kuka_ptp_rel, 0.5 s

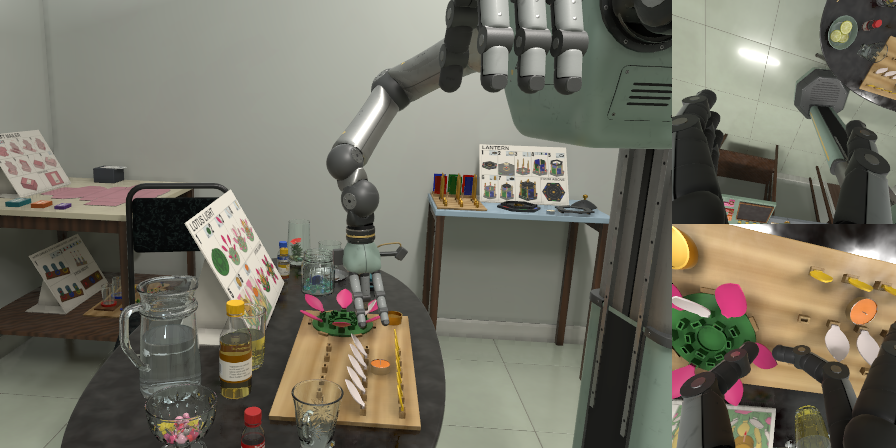R joints 54 62 -98 113 -59 -28 42, 320 -298 93, -5 1 -100, -6 100 2, 14, tips 0 -36 145, 23 101 130, 0 -4 137, -23 103 129. L joints 4 134 5 124 -69 40 -138, 376 414 550, 0 0 -100, 0 -100 0, 126, tips 0 76 145, 23 -74 147, 0 -74 147, -23 -74 147. Torso joints 881. Base. Camera 537 823 530, -14 -97 -22, -99 13 3

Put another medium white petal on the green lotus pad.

R: PTP_REL {A1 4.37, A2 -9.33, A3 -2.07, A4 -4.97, A5 -4.95, A6 5.52, A7 -39.00}
R: GRIP(14.0)
L: PTP_REL {A1 0.08, A2 -0.02, A3 -0.03, A4 0.06, A5 -0.01, A6 -0.01, A7 0.02}
